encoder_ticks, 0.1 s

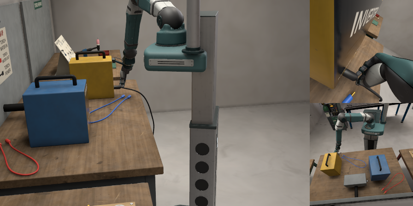R joints 51 67 92 -8 28, 446 -438 914, 18 24 -96, 27 -95 -18, 4, tips 9 36 125, 21 57 126, 4 53 127. Torso joints 867. Base. Camera -216 1565 1507, 21 -92 -32, -98 -21 -3
2633,2811,3094,1955,2372,4,9,36,125,21,57,126,4,53,127,867,0,0,2048

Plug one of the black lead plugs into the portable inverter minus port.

2633,2811,3094,1956,2371,12,15,30,124,21,65,126,4,64,126,867,0,0,2048
